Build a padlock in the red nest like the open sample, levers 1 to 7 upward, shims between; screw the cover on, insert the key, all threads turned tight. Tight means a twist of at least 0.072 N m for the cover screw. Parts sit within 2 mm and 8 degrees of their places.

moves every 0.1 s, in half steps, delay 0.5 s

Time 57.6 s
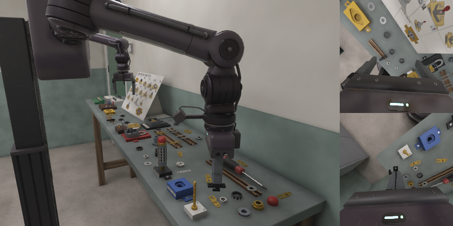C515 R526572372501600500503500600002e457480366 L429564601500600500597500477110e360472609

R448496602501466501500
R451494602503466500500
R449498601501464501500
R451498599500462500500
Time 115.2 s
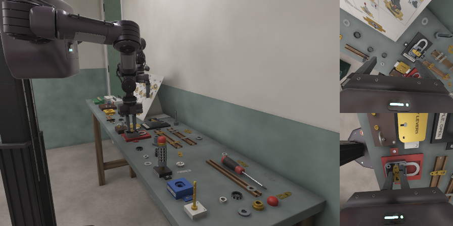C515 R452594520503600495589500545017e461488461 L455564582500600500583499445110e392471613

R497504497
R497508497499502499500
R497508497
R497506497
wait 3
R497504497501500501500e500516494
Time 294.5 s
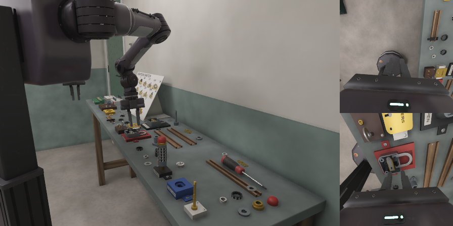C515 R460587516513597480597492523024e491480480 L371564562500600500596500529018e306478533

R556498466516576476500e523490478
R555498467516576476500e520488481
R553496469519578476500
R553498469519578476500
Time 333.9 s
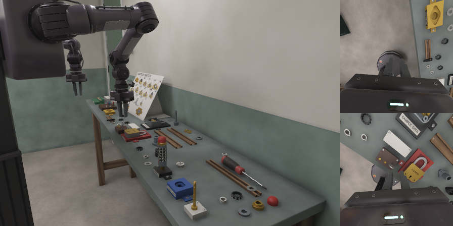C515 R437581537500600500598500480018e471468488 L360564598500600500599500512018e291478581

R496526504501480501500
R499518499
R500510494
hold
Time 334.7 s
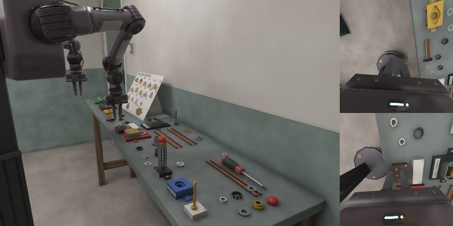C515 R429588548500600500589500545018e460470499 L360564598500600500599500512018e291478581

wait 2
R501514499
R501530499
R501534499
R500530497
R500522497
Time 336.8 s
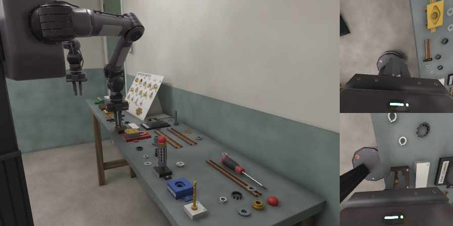C515 R429597548500600500589500545008e459477500 L360564598500600500599500512018e291478581

R503446494
R506440489500496500500
R512448481500478500500
R518460469499456499500e505448485
R525476460500438500500e508454482
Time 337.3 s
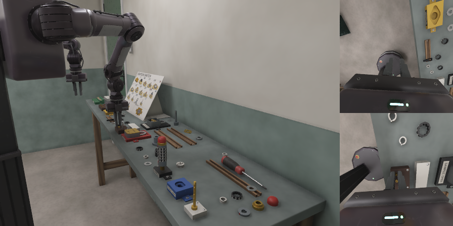C515 R429596548500600500589500545008e459476500 L360564598500600500599500512018e291478581

R528486454500424500500e525478471
R531494451500418500500e535498464
R531500451500416500500e536506463
R530502453500416500500e538512461
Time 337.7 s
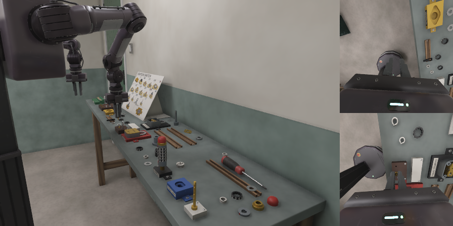C515 R431583545500600500583500555008e462464496 L360564598500600500599500512018e291478581

R528504454500418500500e531512465
R525512457499426499500e519504476
R522522462499434499500e507496487
R515530475500450500500e500502500
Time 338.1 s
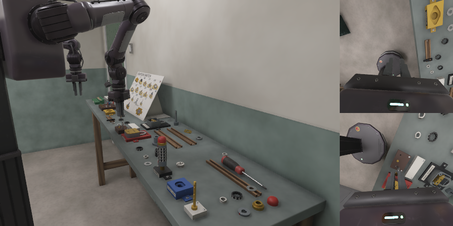C515 R437581536500600500539500592008e469461487 L360564598500600500599500512018e291478581

R507534487500466500500
R503528494500482500500
R502520496
R500510497
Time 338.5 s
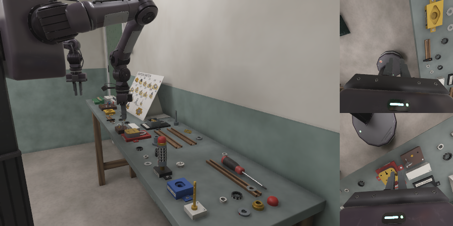C515 R443583526500600500481500598008e474461481 L360564597500600500599500512018e291478581

hold
hold
hold
hold
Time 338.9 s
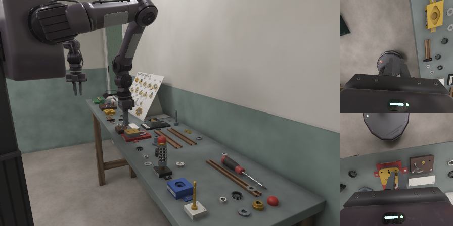C515 R445589524500600500459500591008e474464483 L360564598500600500599500512018e291478581

hold
hold
hold
hold
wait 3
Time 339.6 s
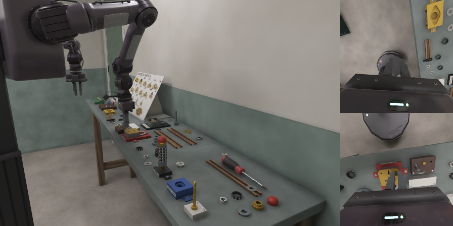C515 R445590524500600500460500592008e474465483 L360564598500600500599500512018e291478581

hold
R500506497
R500514494
R500514494
R500508497
hold
R500500497
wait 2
R500502497
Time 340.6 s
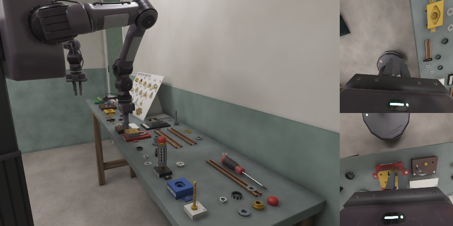C515 R445593524500600500460500592008e474466484 L360564598500600500599500512018e291478581

R500504497
hold
hold
R500502497500548500500e523538475
R500502497500598500500e538574456
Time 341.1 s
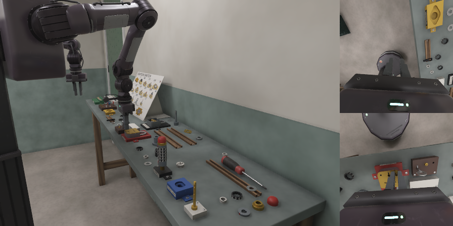C515 R445593524500600500460500592008e474467484 L360564598500600500599500512018e291478581

R500502497501616501500
R500502497501618501500
R500502497500618500500
R500502497500618500500
R500502497500618500500
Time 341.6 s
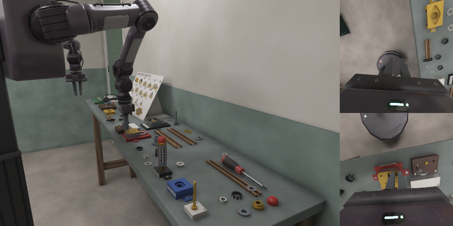C515 R445594524500600500474500596008e476470482 L360564598500600500599500512018e291478581

R500502497500618500500
R500502497501618501500
R500502497500618500500e502528487
R502502496500618500500e500516494
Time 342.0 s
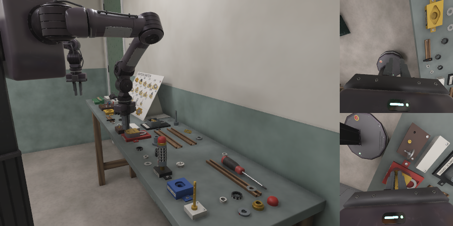C515 R445594524500600500567500574008e481483474 L360564598500600500599500512018e291478581

R502502496500618500500
R502502496500618500500
R502502496500618500500
R502502496500618500500e497524491
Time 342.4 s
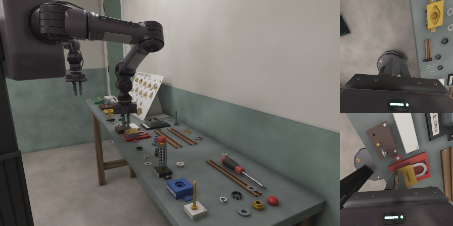C515 R445594524500600500600500494008e482490470 L360564598500600500599500512018e291478581

R502502496500616500500
R502502496500616500500
R500502497500618500500e497510500
R500502497500618500500e498502504
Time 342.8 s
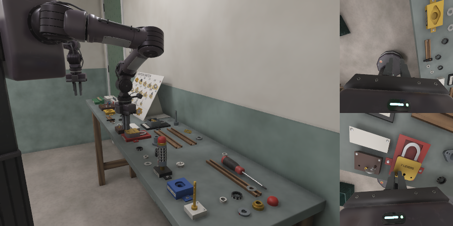C515 R445594524500600500558500419008e482495467 L360564598500600500599500512018e291478581

R500502497500618500500e499504501
R500502497500618500500e499502501
R500502497500618500500e500498503
R500502497500618500500e500498503
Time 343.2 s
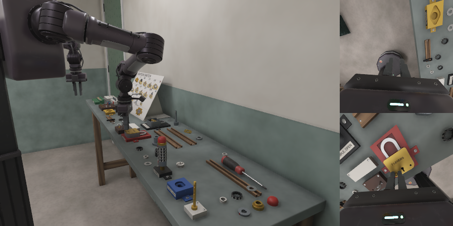C515 R445594524500600500484500401008e482499465 L360564598500600500599500512018e291478581

R500502497500618500510e500502500
R500502497500618500507
R500502497500610500500e497516494
R500502497501568501500
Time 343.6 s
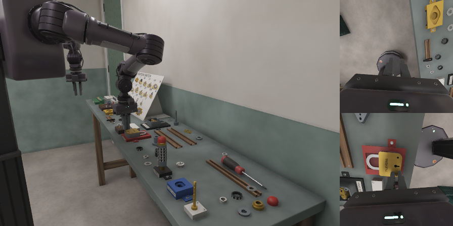C515 R445594524500600500413500451008e482499465 L360564598500600500599500512018e291478581

R500500497500524500500
hold
hold
hold
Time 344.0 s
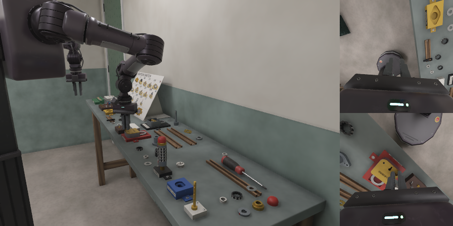C515 R445594524500600500411500546010e481501465 L360564598500600500599500512018e291478581

hold
R500480497503500500503
R499464499e507474504
R497462503500494500500e505460517
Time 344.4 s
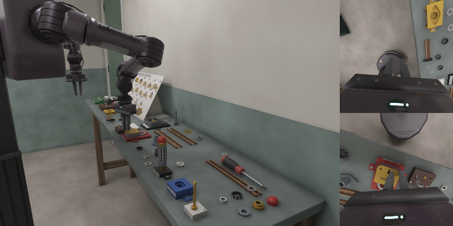C515 R445594524500600499423500563015e481501464 L360564598500600500599500512018e291478581

R493470507499482501500e501456527
R491478508500460500500e498460527
R491486508500438500500e497470523
R493490510500420500500e495476521
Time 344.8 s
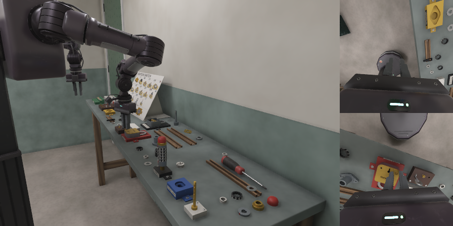C515 R445591524500600501423500563015e482501464 L360564598500600500599500512018e291478581

R493492510500408500500e494476522
R490492510500402500500e491478525
R490494510500400500500e489478527
R490496510500400500500e489480524
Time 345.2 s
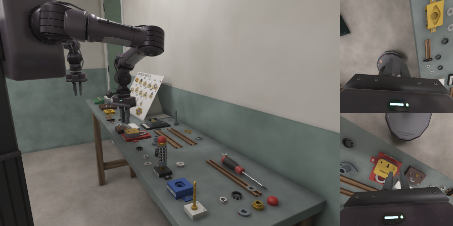C515 R443585526500600500410500544018e482491468 L360564598500600500599500512018e291478581

R493496510501400499500e491478520
R493498510500400500500e490484521
R493498507500400500500 Le506502503
R493496507500402500500
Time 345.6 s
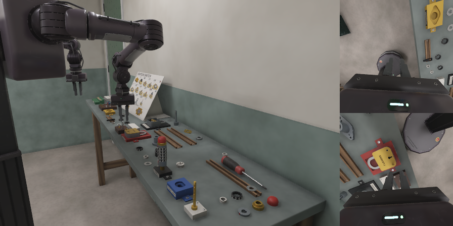C515 R441584529500600500406500466018e481485474 L360564598500600500599500512018e291478581

R491498508501400501500
R491502508500400500500
R493498510501400499500
R491498508500400500500
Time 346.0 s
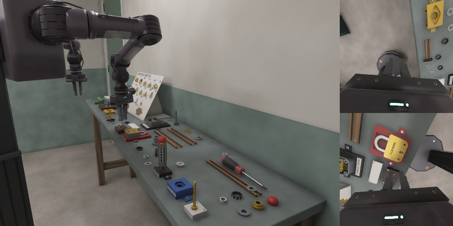C515 R439584531500600500448500415018e479482478 L360564598500600500599500512018e291479581

R493498507500400500500
R491498508501402501500e480470522
R493498507501402501500
R491498508500400500500
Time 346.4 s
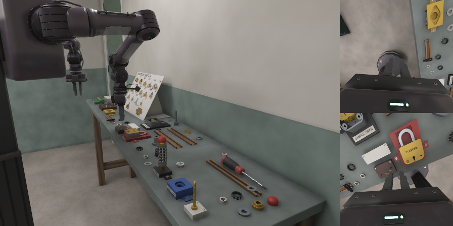C515 R438583534500600500531500405018e476475483 L360564598500600500599500512018e291478581

R490498510501400499500
R491498511501400499500
R491500511500402500500e467470526
R491500511500408500500e480490519
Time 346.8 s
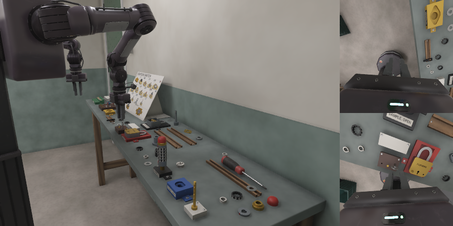C515 R436583536500600500588500452018e471469488 L360564598500600500599500512018e291478581

R491498511500416500500e485498514
R493500507500432500500e483494514
R493498507500448500500e491502508
R494498506500464500500e493502507
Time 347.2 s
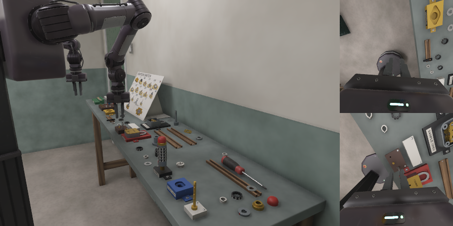C515 R434583539500600500599500517018e467465491 L360564598500600500599500512018e291478581

R499498501500478500500e494500506
R499498499
R499498499501498501500
R500500497
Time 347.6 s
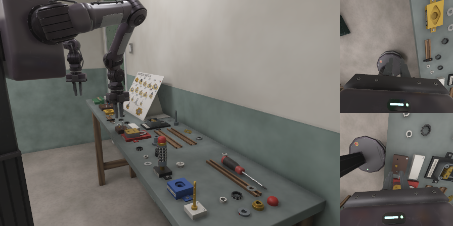C515 R432583541500600500573500569018e463462495 L360564598500600500599500512018e291478581

hold
hold
hold
hold
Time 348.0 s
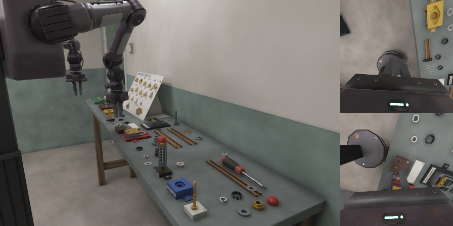C515 R431583542500600500562500579018e462462496 L360564598500600500599500512018e291478581

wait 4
R500514497
R500530497e501534507
R500540497e506548506
R500542497e503546506
R502538496e501542504
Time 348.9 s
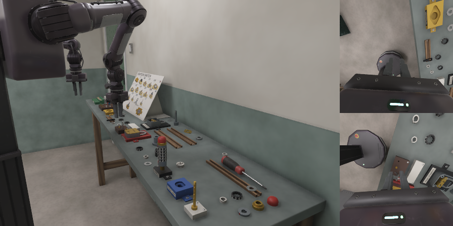C515 R432583542500600500562500579018e462463496 L360564598500600500599500512018e291478581

R500530497e501542501
R500520497e503528500
R499512496e499516501
Re499508501
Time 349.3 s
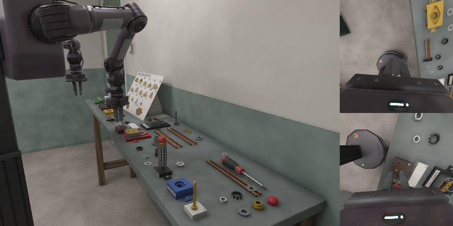C515 R432592543500600500562500578018e463471497 L360564598500600500599500512018e291478581

hold
R501498499
hold
R500498497500500500482
